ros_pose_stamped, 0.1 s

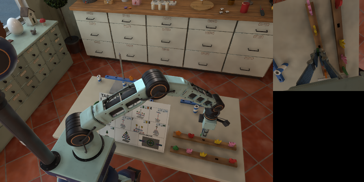R 346 -532 72, 0 0 -100, -100 -4 -1, 7. Base. Camera -293 -397 1065, 64 25 -72, 29 -95 -8
pose: {position: {x: 0.3461, y: -0.5320, z: 0.0716}, orientation: {x: -0.721, y: 0.693, z: -0.001, w: 0.002}}
gripper: {position: 0.0069}
base: {forward: 0.0000, left: 0.0000, turn_left: 0.000}

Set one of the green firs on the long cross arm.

pose: {position: {x: 0.3720, y: -0.5028, z: 0.0906}, orientation: {x: -0.771, y: 0.637, z: 0.008, w: 0.002}}
gripper: {position: 0.0002}
base: {forward: 0.0000, left: -0.0002, turn_left: 0.000}
